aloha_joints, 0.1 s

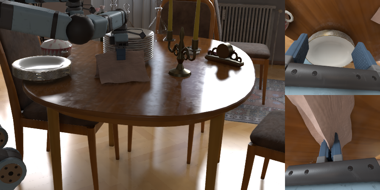R joints 77 28 -82 73 73 -97 62, 708 -232 877, -6 -18 -98, -30 -94 19, 2. L joints 81 14 -81 89 81 -96 74, 590 -8 958, 0 0 -100, 0 -100 0, 94. Torso joints 237. Camera -72 -1656 1315, 50 79 -35, 85 -53 2
[1.416, 0.245, -1.421, 1.547, 1.418, -1.677, 1.283, 1.00, 1.336, 0.495, -1.436, 1.281, 1.281, -1.700, 1.080, 0.03, 0.237]

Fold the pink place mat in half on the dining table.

[1.416, 0.245, -1.422, 1.547, 1.417, -1.677, 1.283, 1.00, 1.377, 0.466, -1.439, 1.264, 1.293, -1.763, 1.085, 0.03, 0.237]
